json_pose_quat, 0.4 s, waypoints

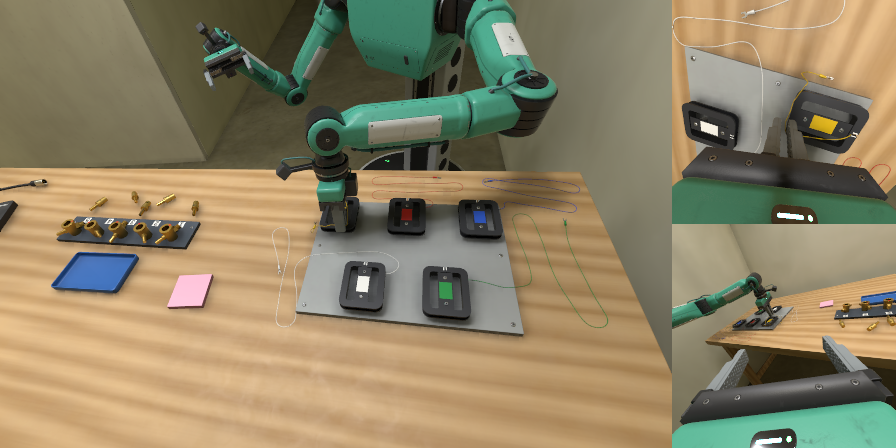R 575 -229 185, 39 91 -16, 90 -41 -14, 110. L 708 336 55, 11 13 -98, -76 -62 -17, 10. Camera 1005 723 586, -40 -55 -74, -71 70 -13
{"right": {"position": [0.575, -0.229, 0.185], "rotation": [0.396, -0.664, -0.371, -0.515], "gripper": 0.110}, "left": {"position": [0.708, 0.336, 0.055], "rotation": [0.084, -0.901, 0.425, -0.023], "gripper": 0.010}}

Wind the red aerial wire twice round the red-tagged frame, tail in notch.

{"right": {"rotation": [0.395, -0.664, -0.371, -0.515]}, "left": {"position": [0.705, 0.332, 0.061], "gripper": 0.013}}
